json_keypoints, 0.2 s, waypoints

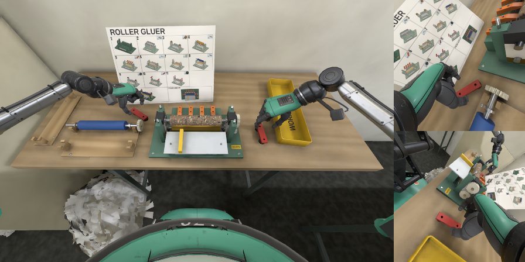R 446 -257 847, 0 4 -100, -3 100 4, 33, tips 15 14 124, 16 79 126, 6 44 73, -10 41 63, -22 39 57. L 545 256 839, 3 -1 -100, -81 58 -3, 32, tips 15 -14 124, 15 -80 125, 6 -43 73, -10 -39 64, -21 -39 59. Base. Head 0 50. Camera 122 0 1300, 55 0 -83, 0 -100 0
{"right": {"points": [445.1, -261.4, 966.7, 446.3, -283.2, 845.8, 444.8, -230.5, 847.8], "thumb": [15.3, 13.9, 124.1], "index": [15.6, 79.3, 125.5], "middle": [6.4, 44.0, 72.9], "ring": [-9.7, 40.8, 62.8], "little": [-21.9, 39.3, 56.7]}, "left": {"points": [541.3, 257.8, 958.6, 523.7, 271.7, 837.8, 566.1, 241.2, 839.4], "thumb": [14.9, -14.3, 124.4], "index": [15.1, -79.7, 125.2], "middle": [5.9, -43.5, 73.2], "ring": [-9.9, -39.2, 64.0], "little": [-21.4, -39.4, 58.6]}, "base": [0.0, 0.0, 0.000], "head": [0.002, 0.878]}

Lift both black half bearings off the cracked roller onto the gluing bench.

{"right": {"points": [445.0, -261.5, 966.5, 446.1, -283.4, 845.6, 444.6, -230.5, 847.6], "thumb": [15.3, 13.5, 124.1], "index": [15.6, 79.4, 125.5], "middle": [6.4, 43.2, 74.5], "ring": [-9.7, 40.8, 65.7], "little": [-21.3, 39.2, 59.6]}, "left": {"points": [541.1, 257.6, 958.6, 523.3, 271.5, 837.8, 566.0, 240.8, 839.5], "thumb": [15.0, -13.5, 124.3], "index": [15.1, -79.8, 125.2], "middle": [6.5, -44.0, 74.3], "ring": [-9.9, -40.2, 65.8], "little": [-21.1, -39.4, 58.8]}, "base": [-0.1, 0.0, 0.000]}
